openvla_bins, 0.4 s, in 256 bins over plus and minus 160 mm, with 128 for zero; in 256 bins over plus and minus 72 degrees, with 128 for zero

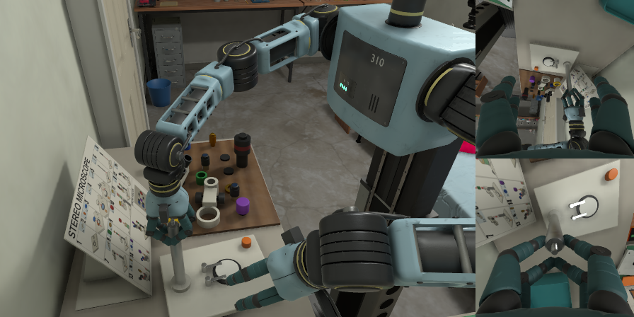R -141 165 767, 0 81 58, 100 -2 3, 19, tips 18 -18 130, 19 17 131, -19 5 126, -19 -5 126. L 58 178 546, -26 39 88, -89 26 -38, 112, tips 19 66 131, 19 -66 131, -19 -66 131, -19 66 131. Base. Camera 811, 1 -81 -59

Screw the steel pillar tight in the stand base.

118 124 134 128 202 181 9 128 128 128 128 128 128 128 128 128 128 128 128 128 128 128 128 128 128 255 128 128 128 128 128 128 128 128 128 128 128 128 128 128 128
